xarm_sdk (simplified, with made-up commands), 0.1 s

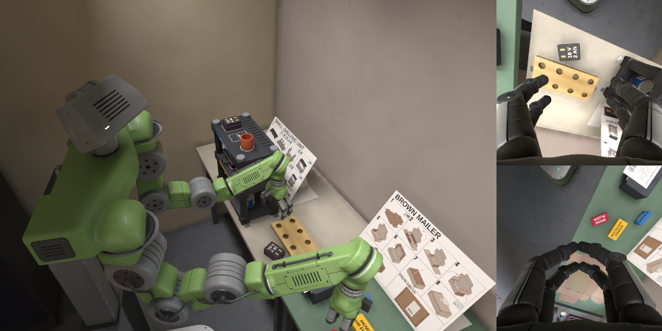R 558 -324 1160, 0 0 -100, 76 65 0, 0, tips 18 -8 146, 18 5 146, -18 6 146, -18 -7 146. L 536 271 980, 0 4 -100, -53 85 3, 94, tips 19 55 146, 18 -55 147, -18 -55 147, -18 55 146. Base. Camera 265 -721 2022, 12 77 -62, 98 -18 -3
right.set_servo_cartesian([557.9, -324.5, 1159.6, -179.9, -0.1, 130.5])
right.set_gripper_position(0)
right.move_thumb(18.3, -8.3, 145.8)
right.move_index(18.4, 4.8, 145.7)
right.move_middle(-18.4, 5.7, 145.9)
right.move_ring(-18.4, -7.3, 146.0)
left.set_servo_cartesian([536.1, 270.6, 979.7, 178.1, 1.2, -148.1])
left.set_gripper_position(633)
left.move_thumb(18.8, 55.1, 146.4)
left.move_index(18.4, -54.9, 146.6)
left.move_middle(-18.4, -54.8, 146.6)
left.move_ring(-18.4, 54.8, 146.4)
base.move(0.0, 0.0, 0.0)

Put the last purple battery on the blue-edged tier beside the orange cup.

right.set_servo_cartesian([557.6, -324.4, 1159.8, -179.9, -0.1, 130.5])
right.move_thumb(18.3, -6.0, 145.0)
right.move_index(18.4, 1.5, 144.2)
right.move_middle(-18.4, 2.5, 144.2)
right.move_ring(-18.4, -3.3, 144.1)
left.set_servo_cartesian([531.6, 250.8, 927.9, 179.0, 1.0, -145.9])
left.set_gripper_position(636)
left.move_thumb(18.7, 55.2, 146.4)
left.move_index(18.4, -55.2, 146.5)
left.move_middle(-18.4, -55.2, 146.6)
left.move_ring(-18.4, 55.4, 146.1)
base.move(0.0, -0.1, 0.0)
